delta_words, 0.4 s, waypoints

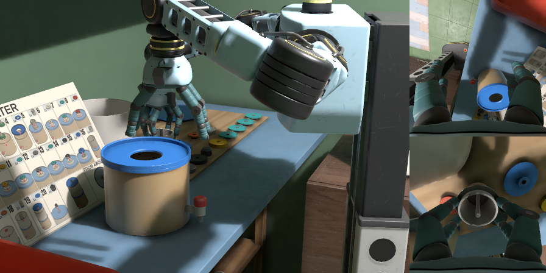R -117 549 1701, 0 100 0, 70 0 71, 61, tips 19 -38 131, 19 39 131, -19 38 131, -19 -38 131. L -63 344 1091, 0 100 0, -99 0 13, 112, tips 18 66 131, 19 -66 131, -19 -66 131, -19 66 131. Base. Camera 640, 0 31 95, 100 -1 0

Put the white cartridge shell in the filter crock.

R up 6 close 19t500514498i500480498m500480497r500520497 L right 0i500500500m500500500r500500500 B500500500
